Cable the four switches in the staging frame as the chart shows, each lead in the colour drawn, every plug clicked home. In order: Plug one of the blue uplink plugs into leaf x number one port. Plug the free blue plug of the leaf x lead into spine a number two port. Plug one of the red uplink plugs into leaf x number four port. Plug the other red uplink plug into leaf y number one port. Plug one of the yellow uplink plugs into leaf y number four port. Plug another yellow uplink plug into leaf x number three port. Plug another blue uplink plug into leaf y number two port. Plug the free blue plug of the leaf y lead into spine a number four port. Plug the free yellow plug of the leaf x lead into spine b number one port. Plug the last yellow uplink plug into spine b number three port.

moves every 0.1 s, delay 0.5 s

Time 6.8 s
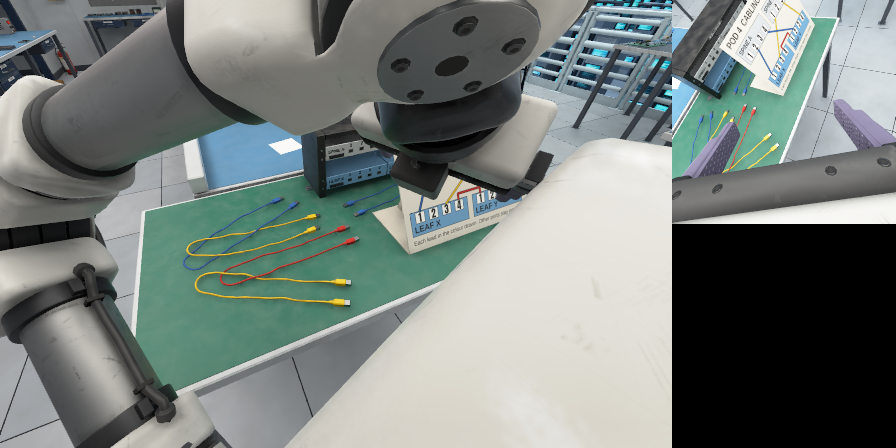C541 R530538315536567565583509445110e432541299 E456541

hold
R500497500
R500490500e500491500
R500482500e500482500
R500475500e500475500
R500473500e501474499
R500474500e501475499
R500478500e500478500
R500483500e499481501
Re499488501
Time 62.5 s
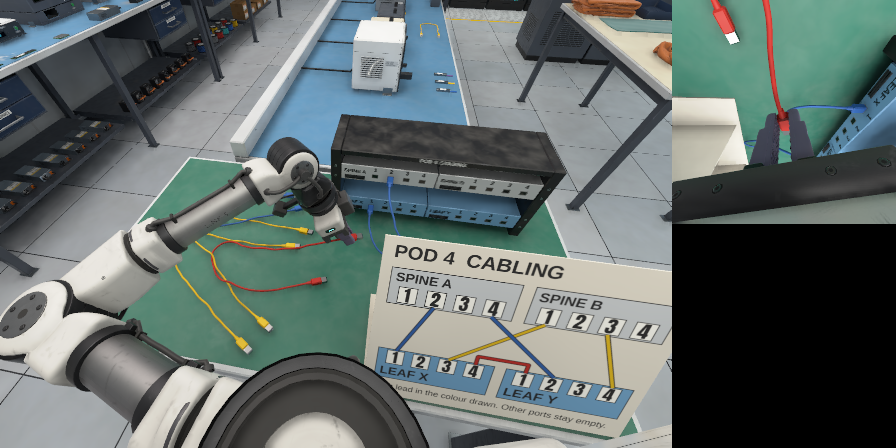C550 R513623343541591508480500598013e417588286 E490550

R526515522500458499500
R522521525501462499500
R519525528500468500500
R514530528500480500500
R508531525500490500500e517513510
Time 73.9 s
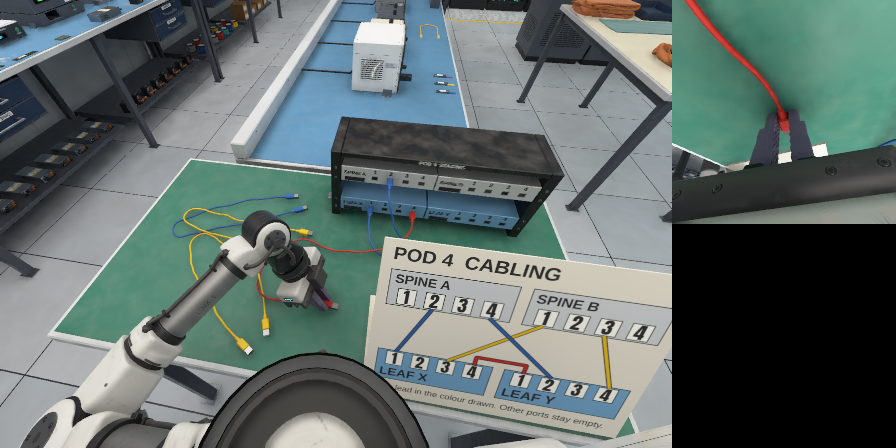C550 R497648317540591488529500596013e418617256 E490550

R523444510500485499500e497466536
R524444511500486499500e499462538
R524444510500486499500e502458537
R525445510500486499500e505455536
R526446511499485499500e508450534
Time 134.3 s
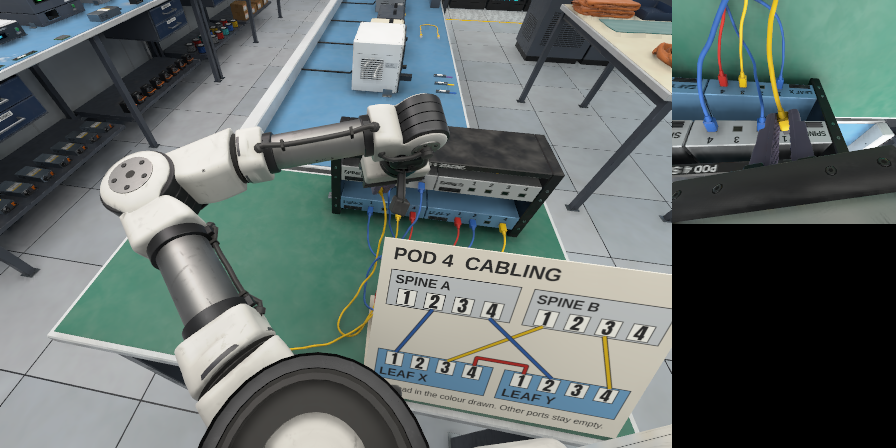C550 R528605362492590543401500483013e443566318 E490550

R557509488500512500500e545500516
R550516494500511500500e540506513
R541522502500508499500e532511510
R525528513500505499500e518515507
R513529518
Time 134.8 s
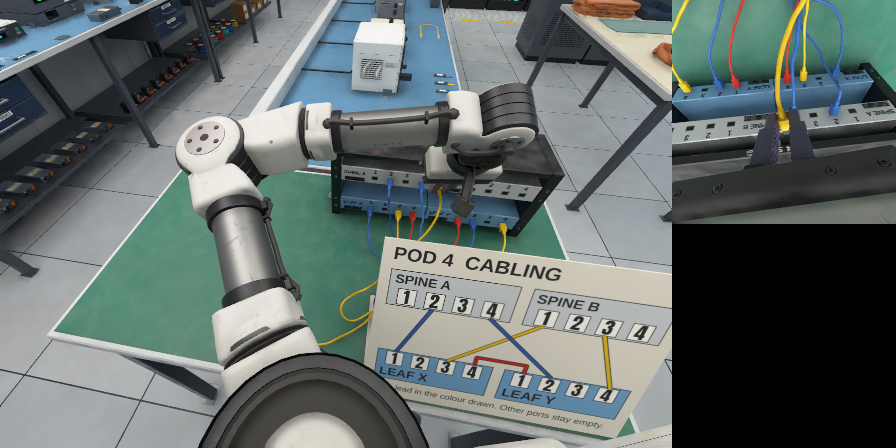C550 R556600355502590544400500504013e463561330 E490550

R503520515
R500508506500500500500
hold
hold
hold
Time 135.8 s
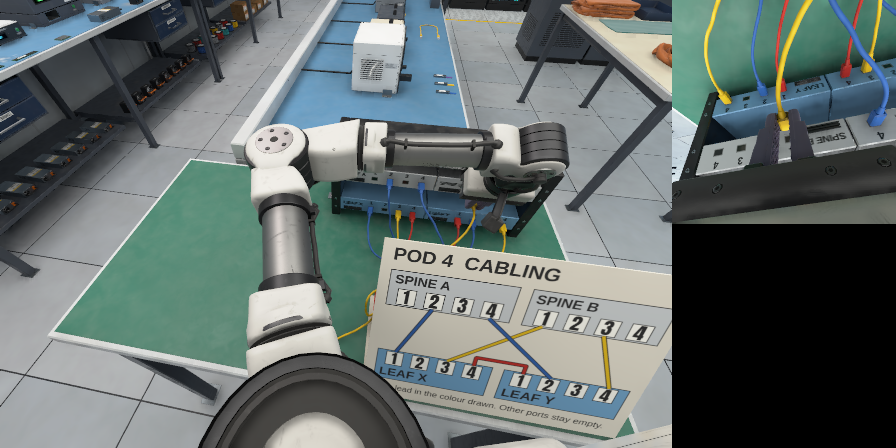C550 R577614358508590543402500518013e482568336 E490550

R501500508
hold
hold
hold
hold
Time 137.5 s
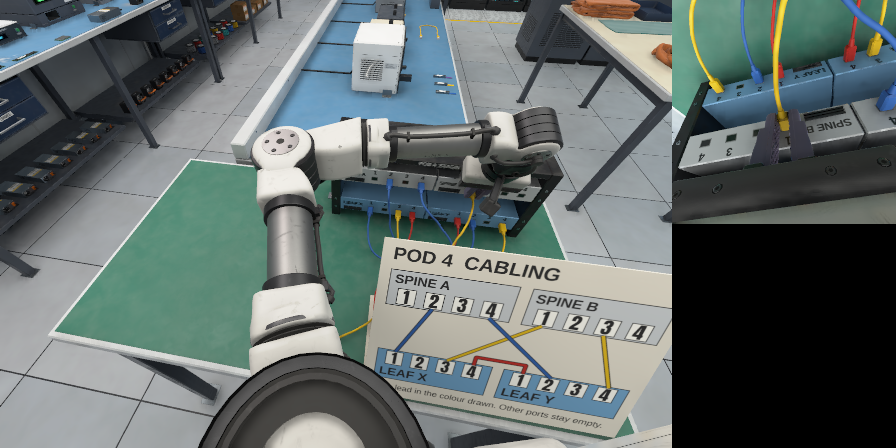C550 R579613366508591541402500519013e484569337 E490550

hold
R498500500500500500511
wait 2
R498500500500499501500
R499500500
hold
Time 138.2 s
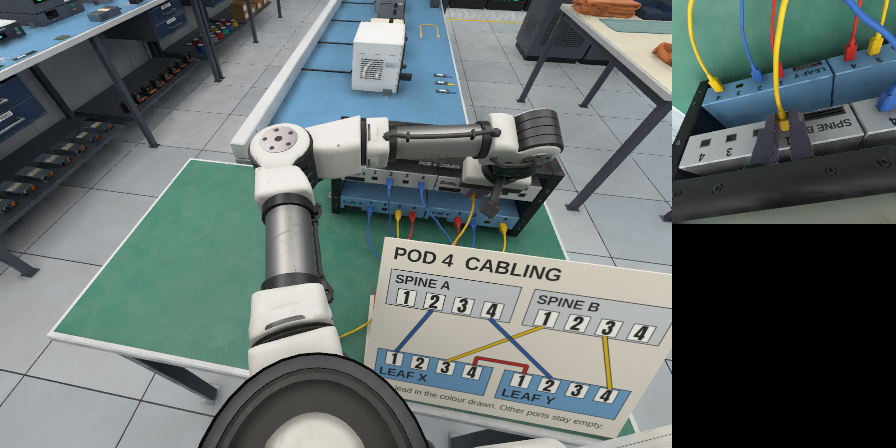C550 R578613366508590543402500519013e483568337 E490550

hold
hold
R498484491
R495469481500499500500
R487459474500496500500e493476495
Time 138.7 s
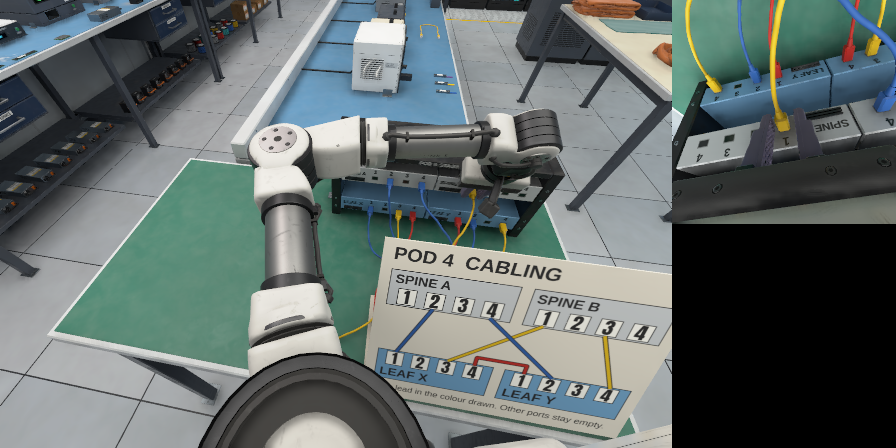C550 R578613366508590543402500518024e483568337 E490550

R478464474500491500500e489478494
R464478480500483500500e481481492
R451494486499476500500e471476487
R441503490499470500500e464478484
R436505490499468500500e462482482
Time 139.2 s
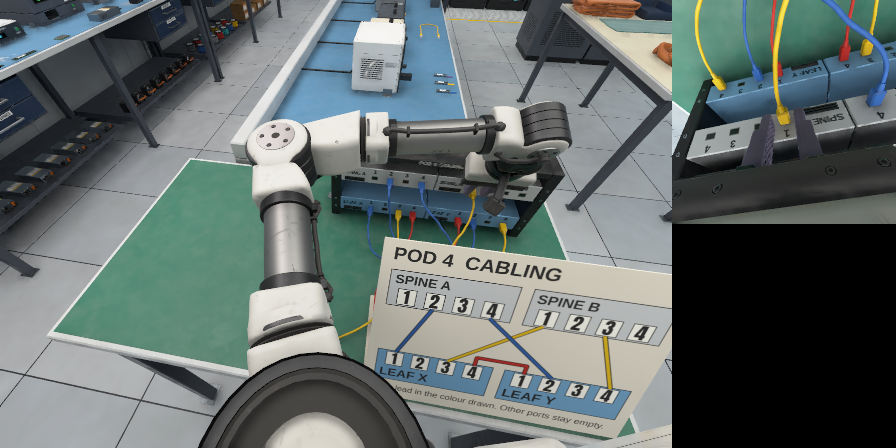C550 R577607362508590543402500518024e482565336 E490550

R435506489499467500500e462479478
R434507489499467500500e462480475
R435507488499467500500e462488475
R435507488499467500500e462496475
R436507488499467500500e463499474
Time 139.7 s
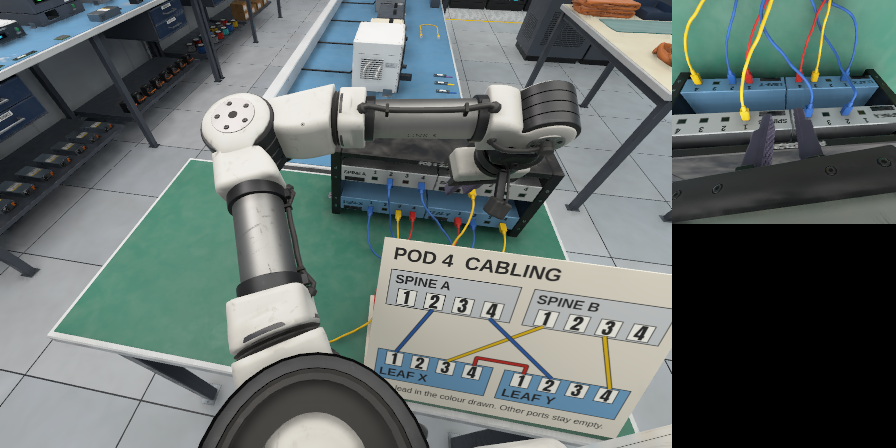C550 R561598354497590544400500493024e471554331 E490550

R436508488499467500500e462502472
R437510487499468501500e463500469
R438512487500469501500e467487462
R439514487500471501500e469487459
R440516487500472500500e469496460
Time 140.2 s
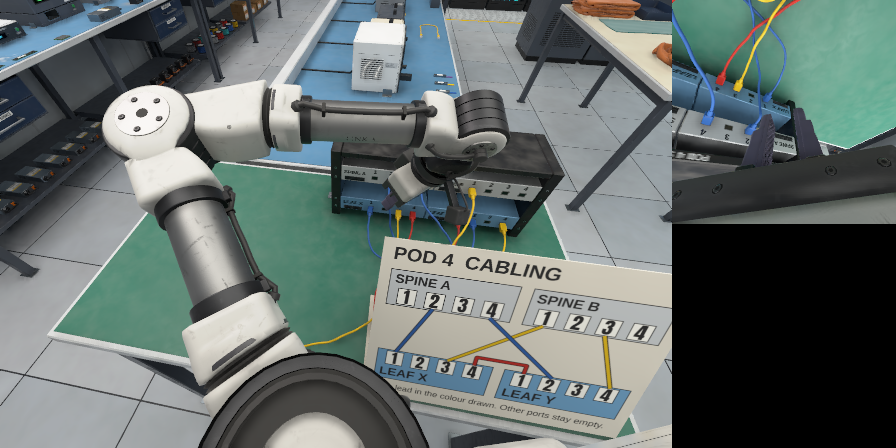C550 R526601348473590533423501436024e452547319 E490550

R442521488499474499500e469509463
R444526489500476500500e472514466
R449533490500481500500e476517469
R455539490500485500500e480518473
R459544491500488500500
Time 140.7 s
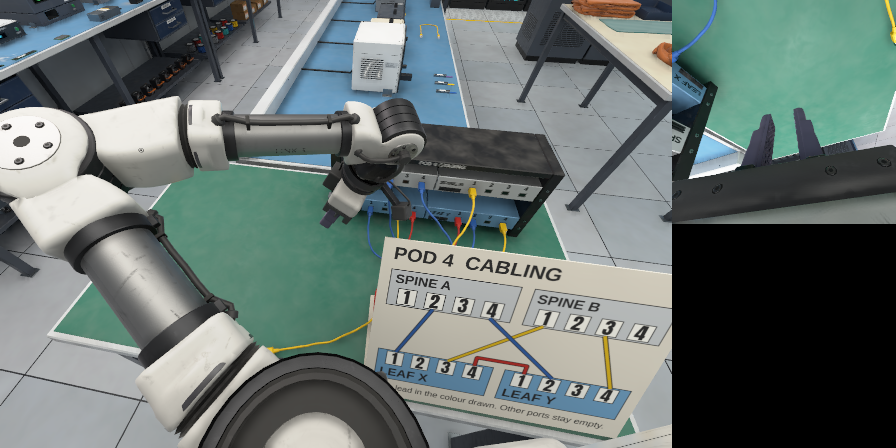C550 R498606342460590517462500407024e434544302 E490550

R462543493500491501500
R476529496500495500500
R490511498500498500500
hold
hold
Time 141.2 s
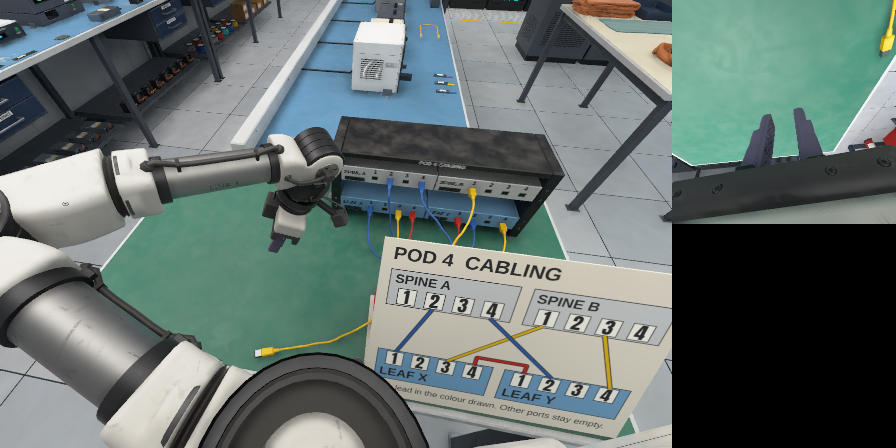C550 R471619337458591499501500400024e421551286 E490550

hold
B496499500
B486498499
B471497499
B455496498
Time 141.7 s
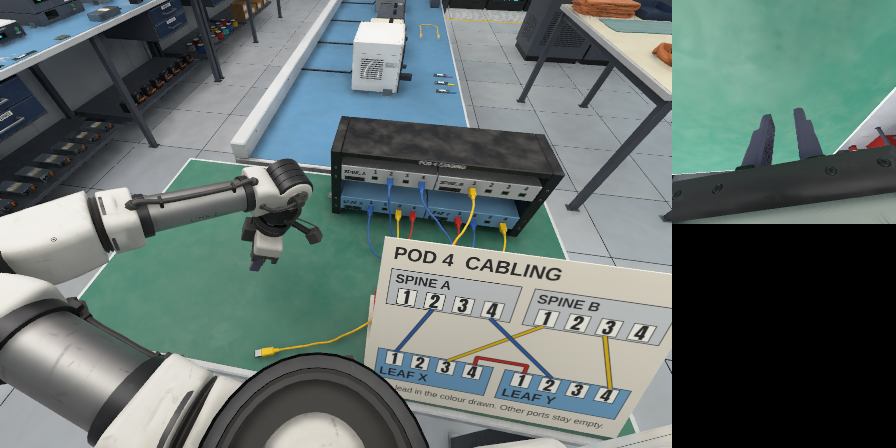C550 R458633334458591495513500401024e416558280 E490550

B443496498
B437495498
B437495498
B441495498
B449496498
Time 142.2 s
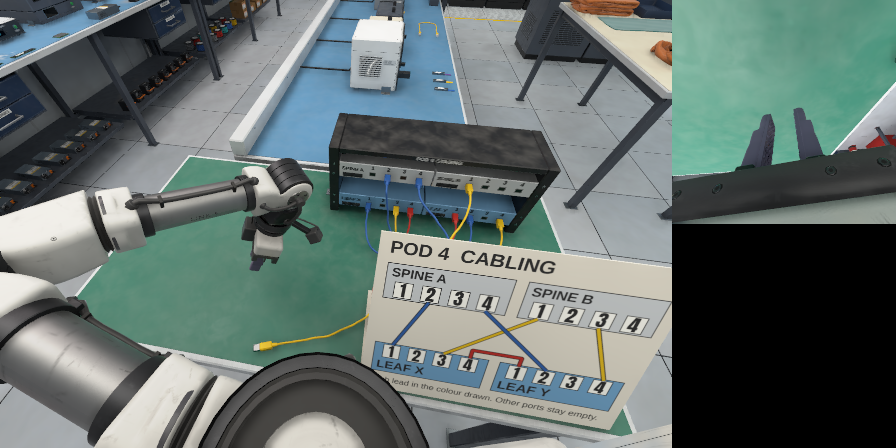C550 R458633334458591494513500401024e416557279 E490550

B462496499
B478498499
hold
hold
hold
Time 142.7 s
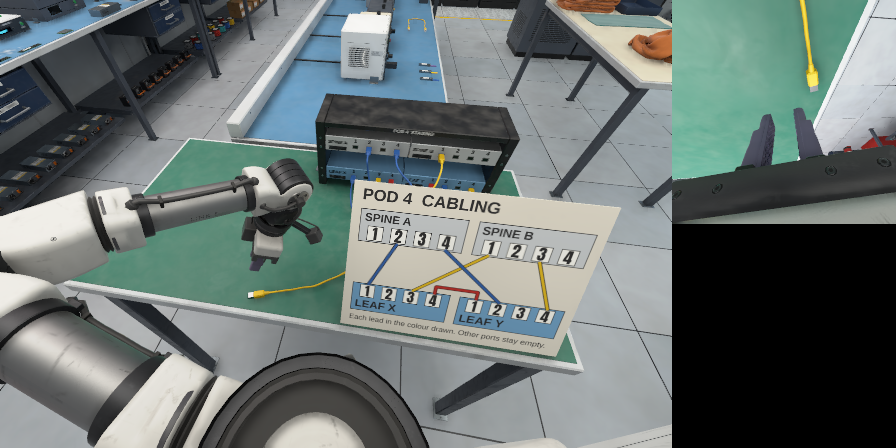C550 R458632334458591495513500401024e417557277 E490550

hold
hold
hold
hold
R497514502500498500500
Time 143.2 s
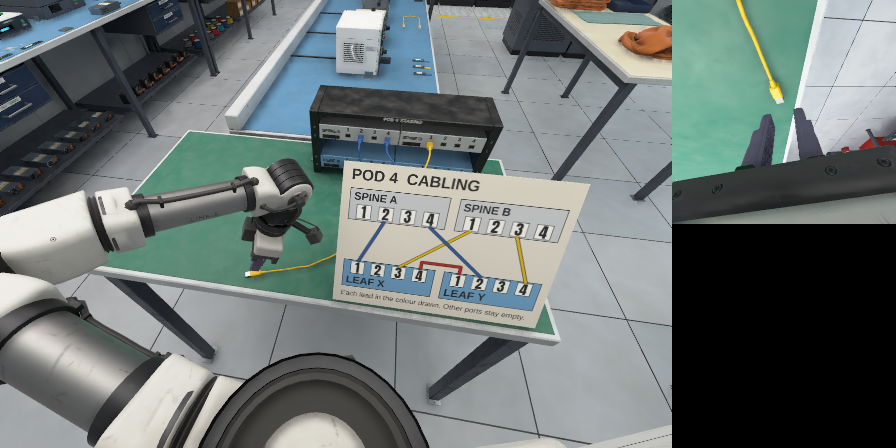C550 R458633334458591495513500401024e416557280 E490550

R495528503500497500500
R495535504500497500500
R497531503500498500500
R498523501e500511504
R499515500e500505502
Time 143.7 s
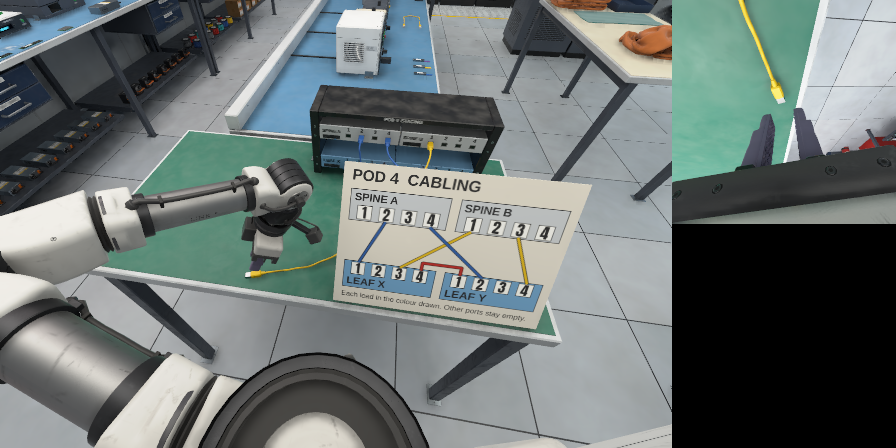C550 R458633334458591495513500401024e416557280 E490550

R500507500
hold
hold
R501502500500500500476
hold
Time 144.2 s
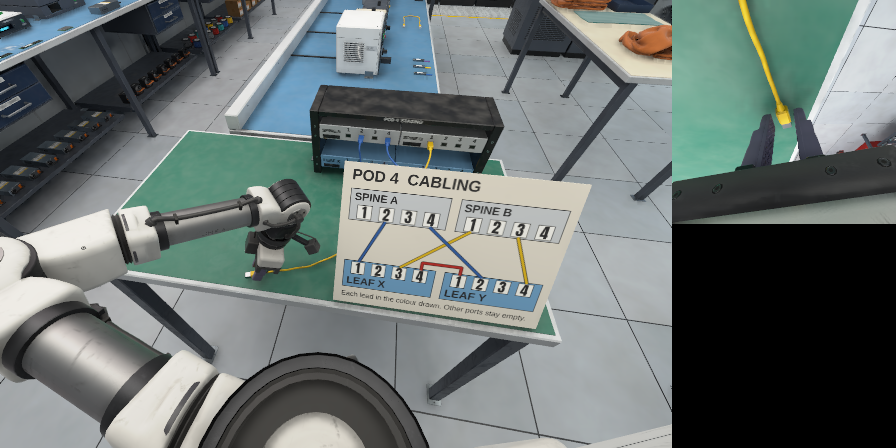C550 R457645336458591493517500401024e416566283 E490550

hold
hold
hold
hold
R500486506500502499500
R499469513500506499500
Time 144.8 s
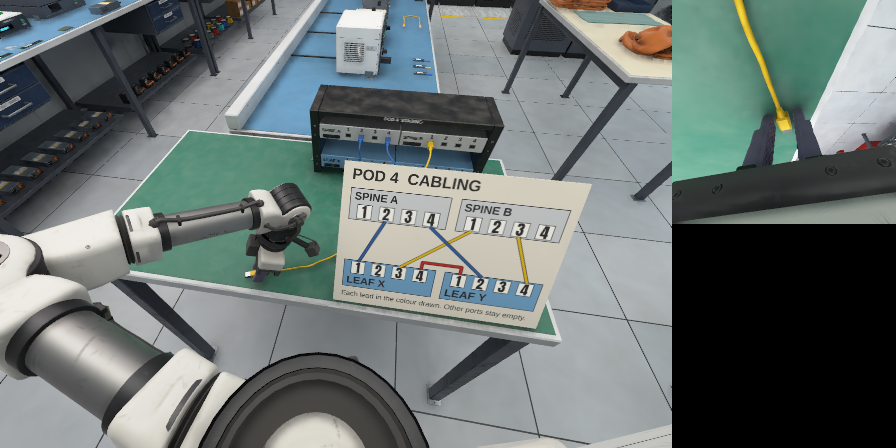C550 R456647336458590493517500401016e416566284 E490550

R498456525500512499500e504475499
R498454534500517499500e506473502
R499454541500520499500
R500455542500521499500
R503455542500522499500
R506457543501523499500e510484510
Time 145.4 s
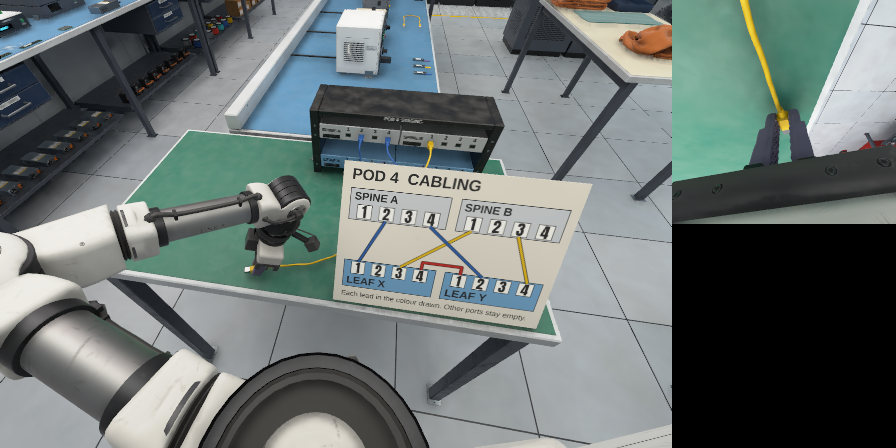C550 R457642338459591494513500401013e416563283 E490550

R513460544500524499500e512486515
R521463544500526500500e515488520
R530468543500527500500e516493524
R536473541500528500500e518495526
R542479539500528499500e520498528
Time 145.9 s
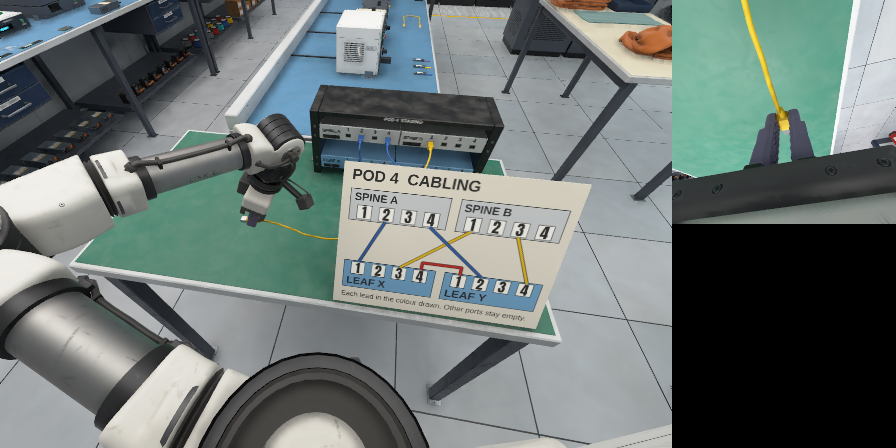C550 R457620357461592507480499402013e420553285 E490550

R547483536500528499500e522500529
R552487532500526499500e523501529
R555489527500525500500e525502529
R558492520501523500500e526501527
R559494515501521500500e526502525
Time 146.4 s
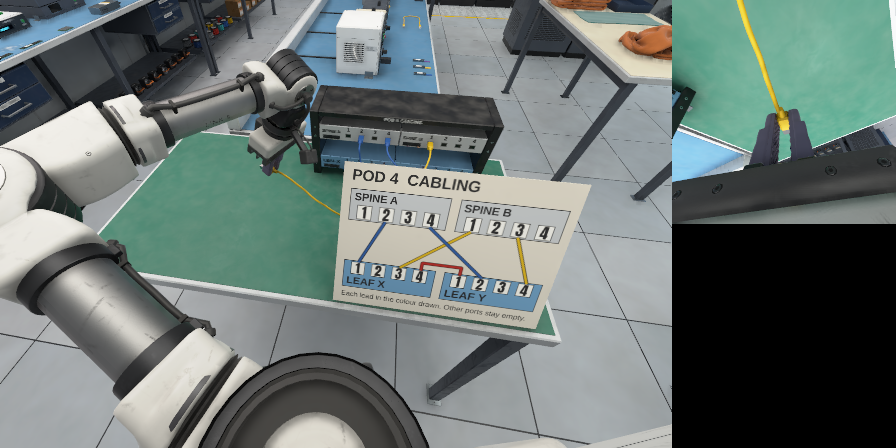C550 R468602378469592523440499420013e427548296 E490550

R561496509501518500500e528501524
R561498505500516500500e529501523
R562500500501515500500e529501521
R561501497501514500500e530501520
R561503495501513500500e531502519
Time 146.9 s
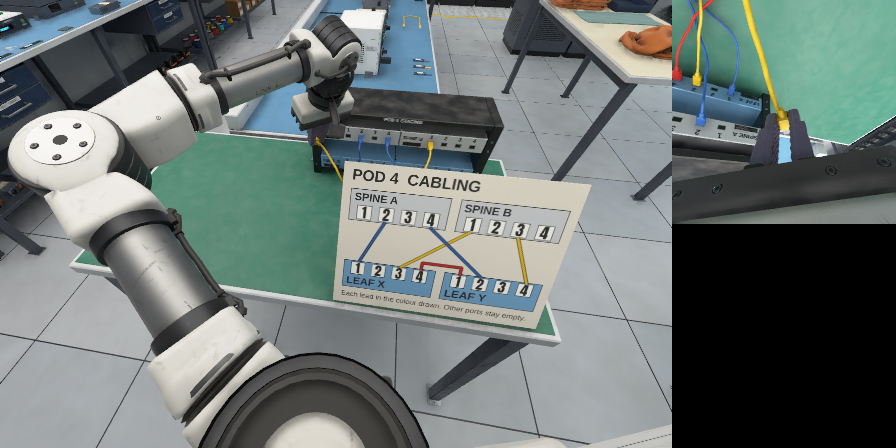C550 R494596393482593533411499454013e440548310 E490550

R560503494501512500500e533501518
R560503493501511499500e535503518
R561503493501511499500e537502516
R561503494501511500500e539503515
R559505495501512500500e540504514
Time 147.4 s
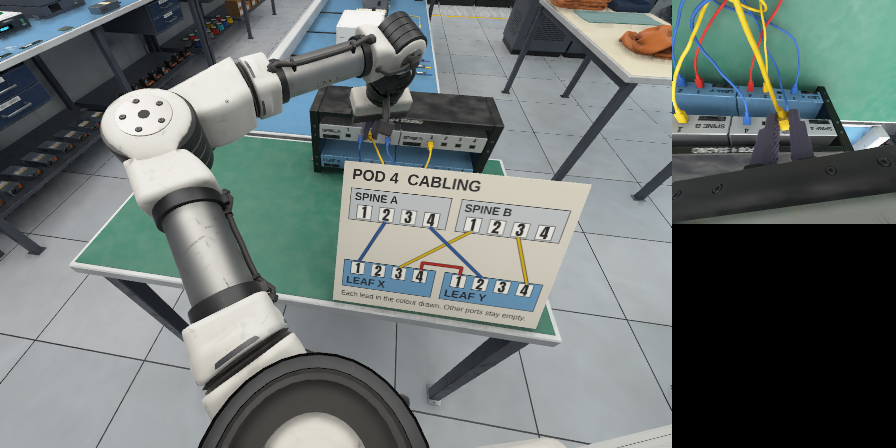C550 R525595394492592538402499481013e454548321 E490550

R555510499501511500500e539508513
R549516504501509499500e536511511
R538523511502507499500
R527528517502505499500
R519531521502503500500
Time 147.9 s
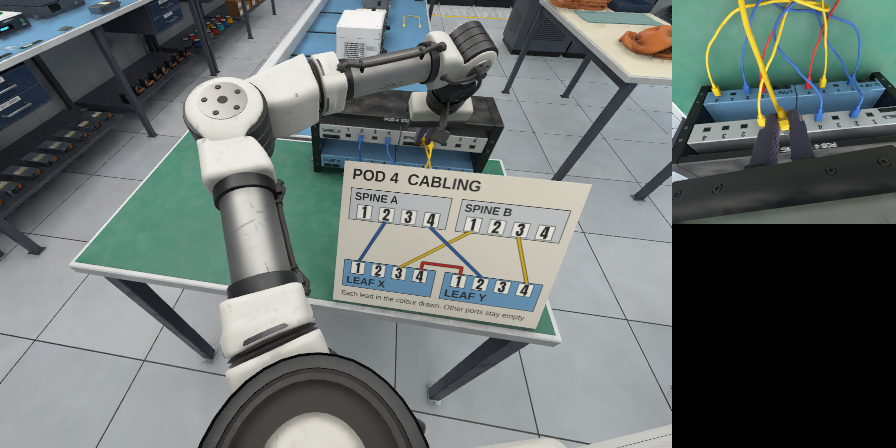C550 R555596391500592540400500500013e473549330 E490550

R515529520501502500500
R509519513
R502508506
hold
R499500500501500500500
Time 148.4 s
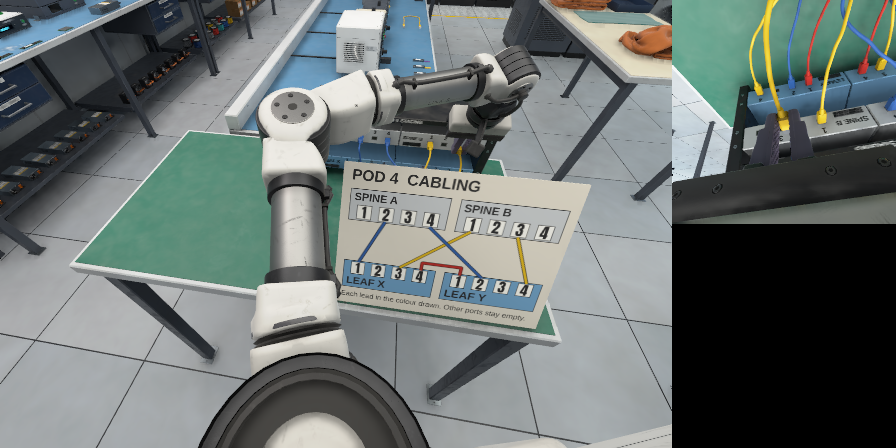C550 R576604393506591541401500514013e489556335 E490550

hold
hold
R501499504e504498500
R503499509e508498500
R503499511
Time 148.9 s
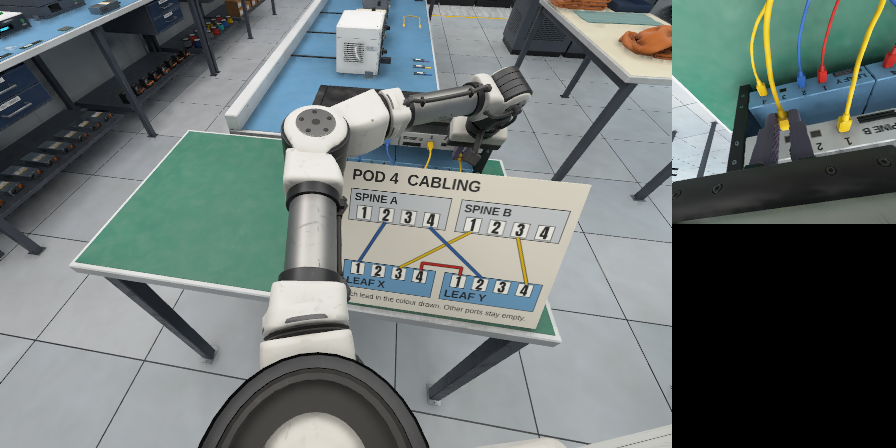C550 R581613400507590542401500517013e495561337 E490550

R503500510
R502500509
R501500508
R500499505
hold
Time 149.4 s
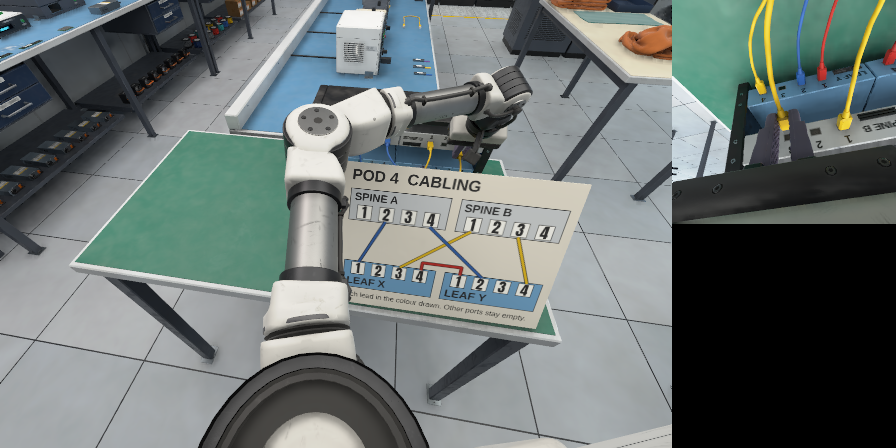C550 R581613402507590543401499517013e496561337 E490550

R500499502
hold
hold
R501500505
R501500509
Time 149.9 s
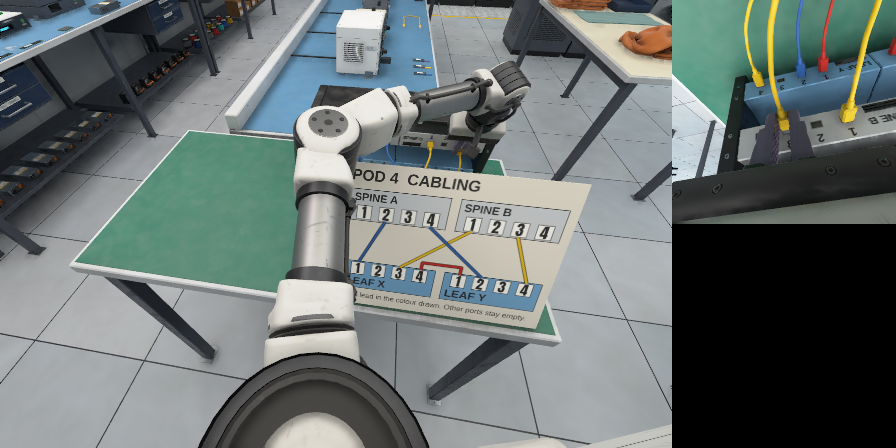C550 R582613405507590542401500517013e499562337 E490550

R501500511
R501500511
R501500511
R500500507
R500500502
R499500499
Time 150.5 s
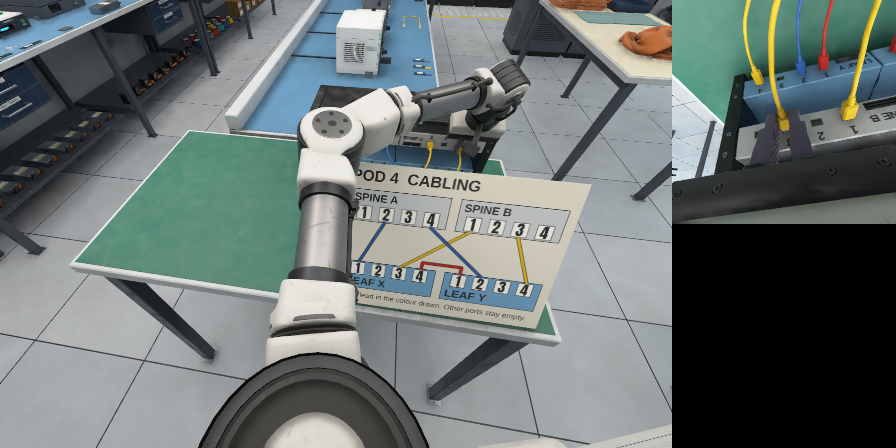C550 R583613407507591542401500517013e500562338 E490550

R499500498
R499500498
hold
hold
R499500499
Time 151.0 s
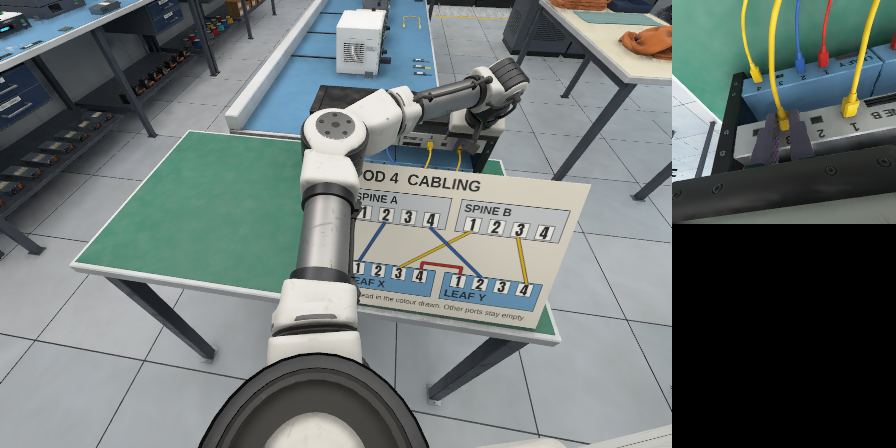C550 R583613408507591542401500517013e501563337 E490550

R500500499499500500511
hold
hold
hold
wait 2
R498485491e495488498
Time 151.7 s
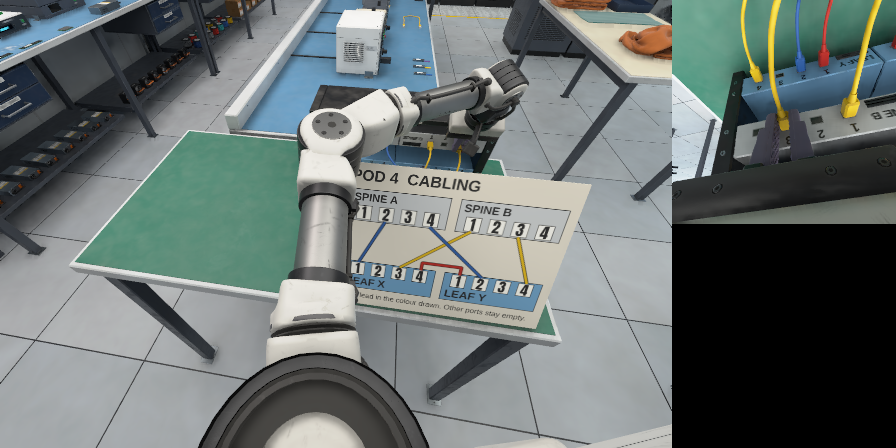C550 R583613408507590543401500517013e500563337 E490550

R496469482e488480496
R495457474500504499503e480475494
R494460472498508498505e476480494
R493469474497514497500e472488495
R493477478496518495511e470497496
R492482477494524494500e468506497
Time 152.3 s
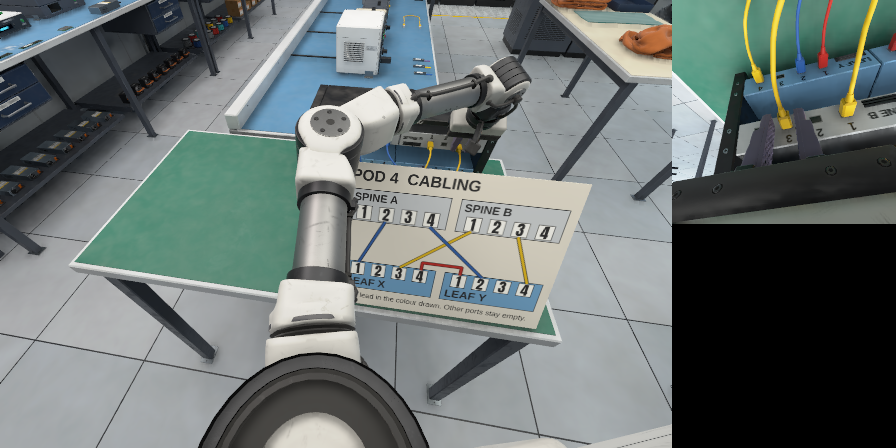C550 R583612406507590542401500517024e499561337 E490550

R490482474492530493505e467512497
R487481470490535494500e472516498
R485479467488538494503e480516499
R484478465487539495500e488515500
R483478464486539496500e498513502
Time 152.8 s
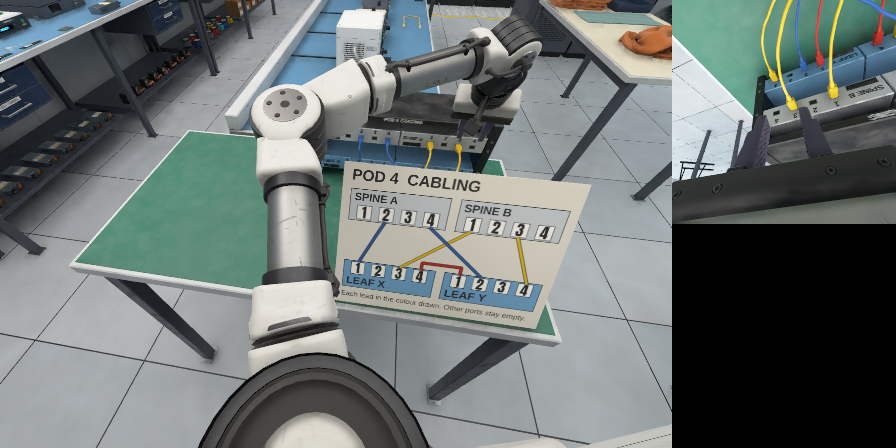C550 R579593393520591536407506537035e487553335 E490550

R482478463486539497500e506508503
R481478462485539499500e514503504
R479477463485539501500e517489502
R479480463486538502500e515477499
R485496464489530503500e506481497
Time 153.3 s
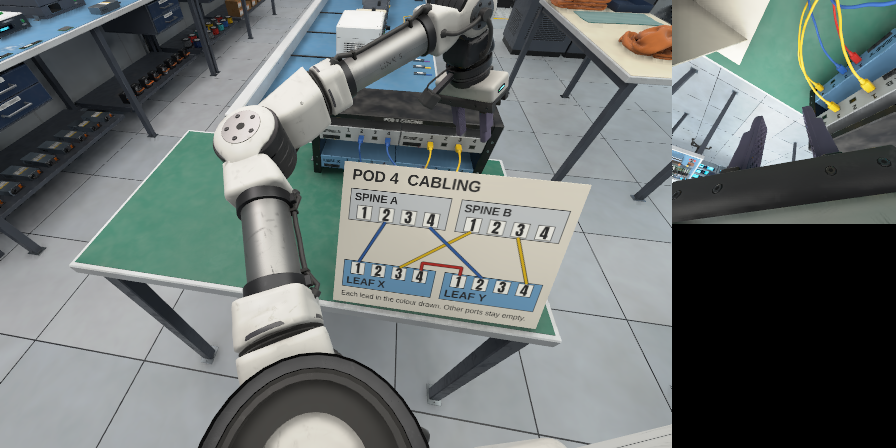C550 R572583377541591500446524581043e475560334 E490550

R492512466492520503500e498490497
R497515478496510502500e495497498
Re497499499
hold
hold
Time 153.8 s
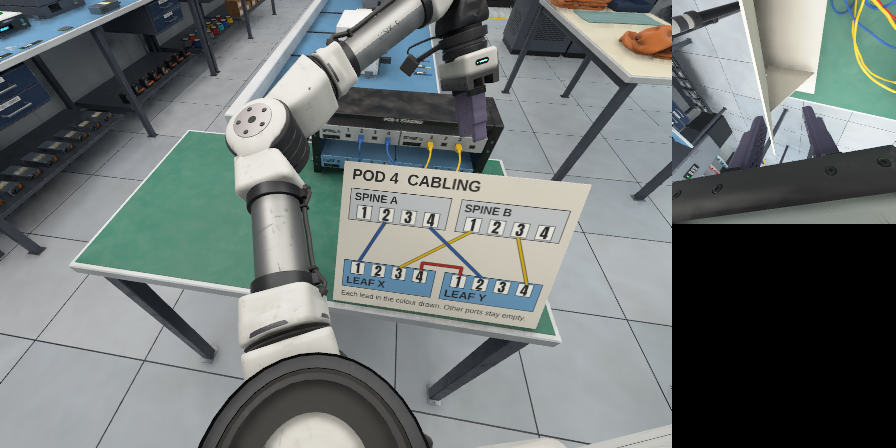C550 R563573360529586459498544590043e479558334 E490550

hold
hold
hold
hold
hold
R505508495500501500500
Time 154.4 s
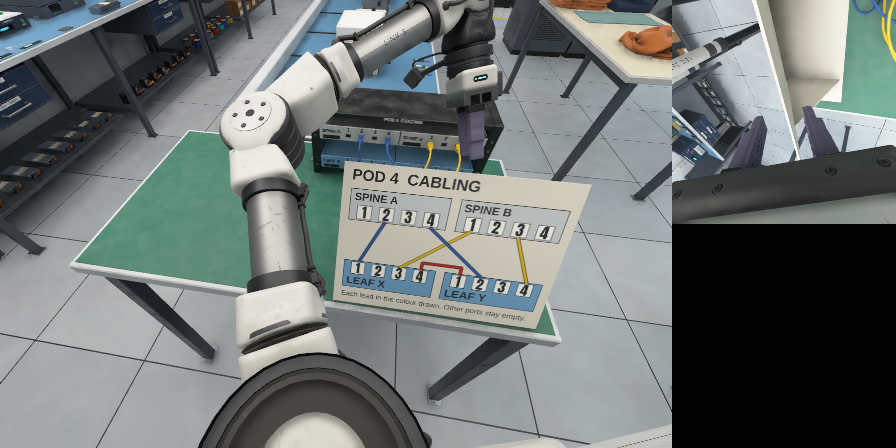C550 R561576351518584449513550586043e478555333 E490550

R511516489
R512521485e499509502
R509521486500501500500e497507501
R506521487e496508501
R505520488e495511501
R502513492e495507500
R501505497
hold
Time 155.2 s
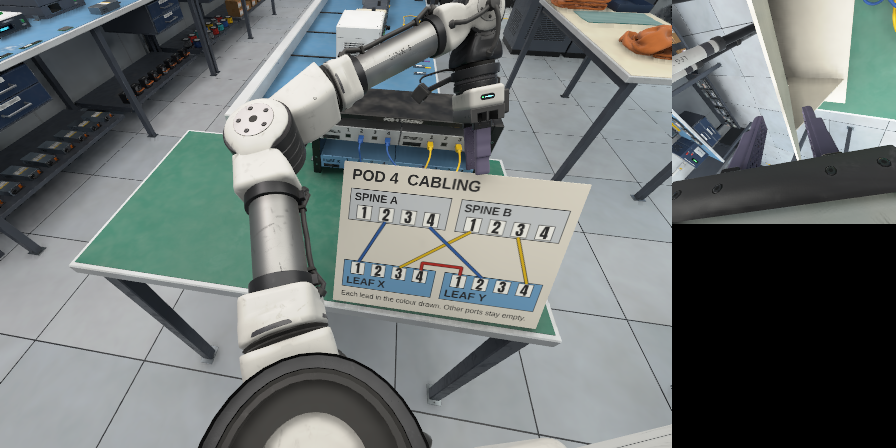C550 R564582347517584448514550586043e478558334 E490550

R500500500500500500460
R500500500500500500460
R500500500500500500460
hold
R500500500500500500463
hold
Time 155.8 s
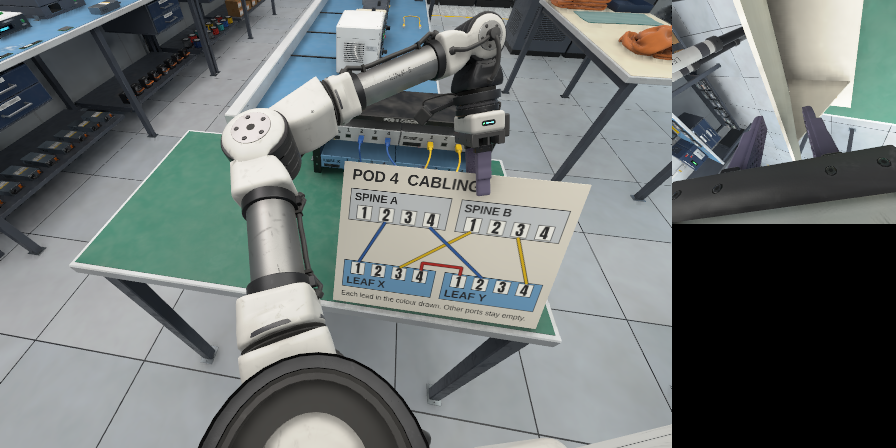C550 R566589343517584448515550585043e477561334 E490550

hold
hold
hold
hold
R500500513
R499500527
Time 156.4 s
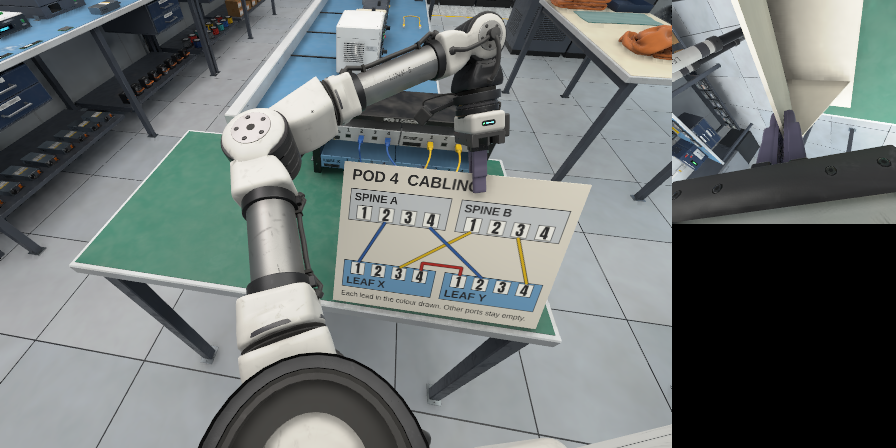C550 R566589343517584448515550586003e477561334 E490550

R499500535
R499500533e517498503
R500500526e515496502
R500500519
R500500511
hold
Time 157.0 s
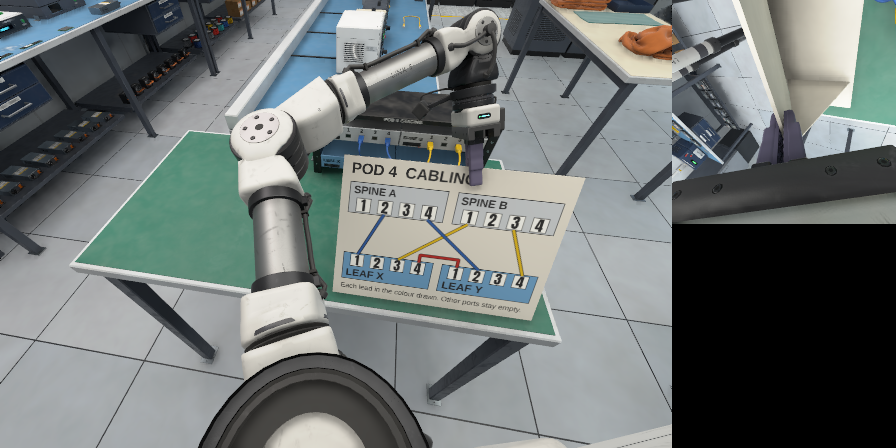C550 R566589348517584448515550585003e479562335 E490550

hold
hold
hold
hold
R500500500500500500527
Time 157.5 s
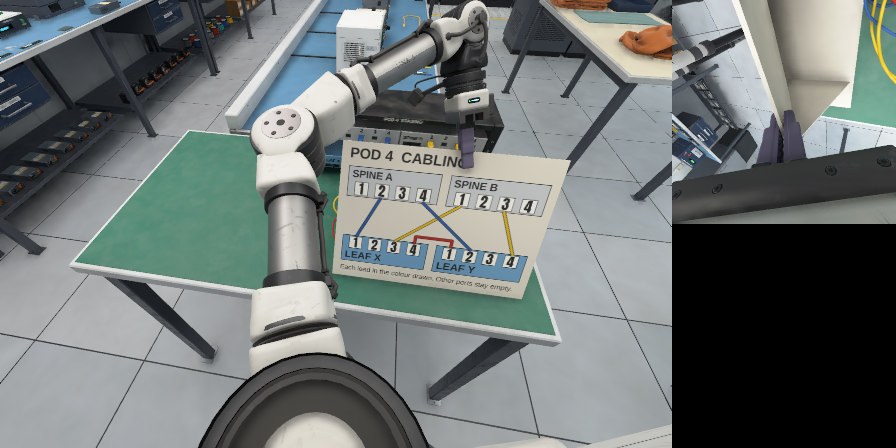C550 R566589360517584448514550585003e486561336 E490550

hold
hold
hold
hold
hold
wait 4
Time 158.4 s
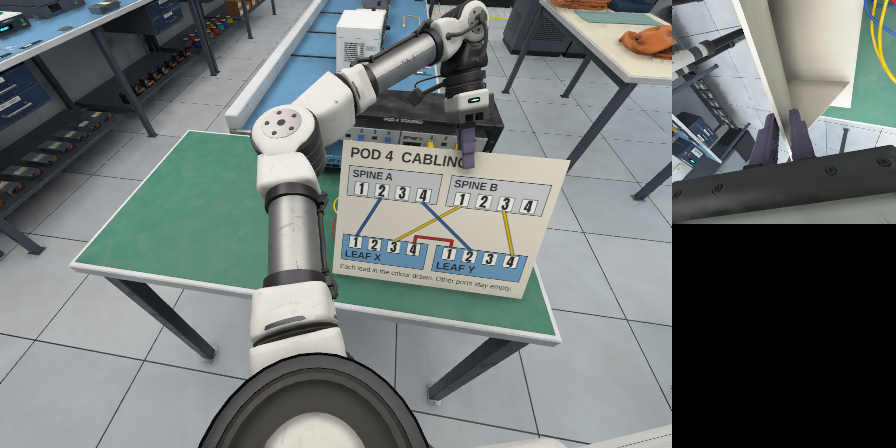C550 R566589360517584448514550585014e486561336 E490550

R497487508500500500515
R495475516500500500530
R493467520
R494470518e518476496
R496480512e513479496
R498491505
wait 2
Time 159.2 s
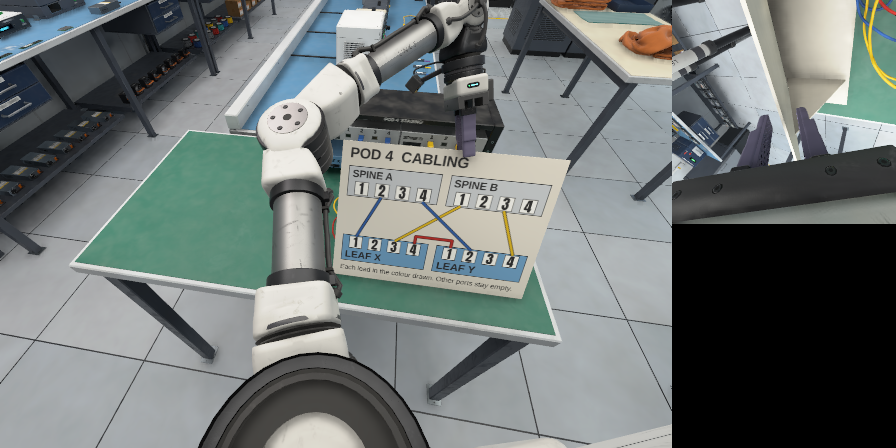C550 R565584363517584448514550585030e488559336 E490550

hold
hold
hold
hold
hold
